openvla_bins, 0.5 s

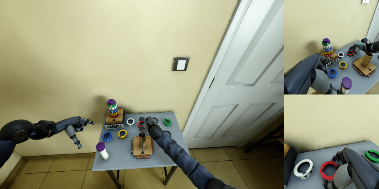R 4 214 776, -55 43 72, 45 -57 68, 36, tips 15 10 124, 15 79 125, 6 43 71, -10 40 63, -21 40 56. L -260 182 507, 50 71 50, -15 64 -75, 72, tips 15 12 123, 15 -105 124, 6 -44 74, -10 -40 67, -22 -39 60. Base. Camera 685, 0 -77 -64

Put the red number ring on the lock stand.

128 110 102 128 98 98 55 128 129 128 128 127 128 128 128 124 128 128 125 128 128 126 128 128 128 128 128 128 189 128 128 128 128 128 128 128 128 128 128 128 128 128 128 128 128 128 128
